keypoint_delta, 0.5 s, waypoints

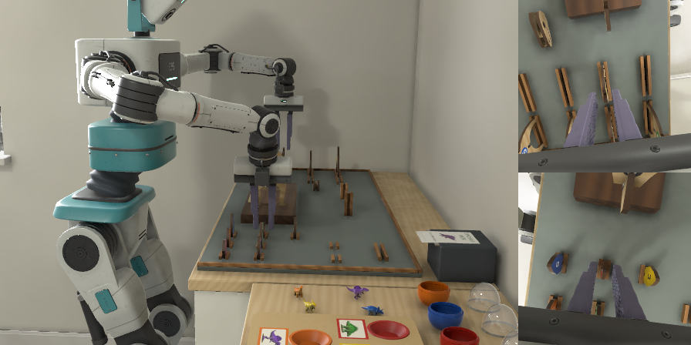R 14 420 1425, 2 97 26, 100 0 -7, 24. L 83 339 2056, 0 100 0, -100 0 7, 24. Base. Camera 466, 0 20 98, 100 -1 0

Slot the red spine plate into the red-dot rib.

R500496500524501499476501502 B500500500
